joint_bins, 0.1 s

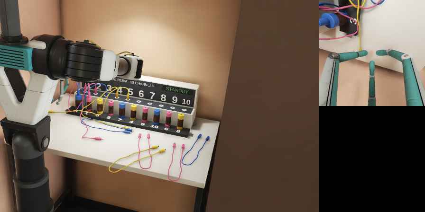R joints 71 9 -89 97 65 -77 -76, 526 188 113, 10 23 -97, -96 28 -3, 26, tips 0 -20 199, 17 10 199, -17 10 199. Torso joints 494. Base. Camera -886 -645 864, 88 19 -43, 25 -97 8

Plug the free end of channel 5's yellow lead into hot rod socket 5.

127 116 128 103 137 134 95 38 128 128 128 128 128 128 128 128 128 128 128 128 128
